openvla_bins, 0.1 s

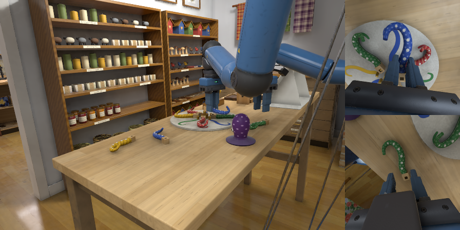R 345 -29 871, 4 97 26, -40 -22 89, 35. L 160 -28 904, 4 97 24, -87 16 -47, 18. Base. Camera 285, -5 -97 -25

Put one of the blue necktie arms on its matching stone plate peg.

128 128 128 128 128 128 94 132 128 134 128 138 130 1 128 128 128
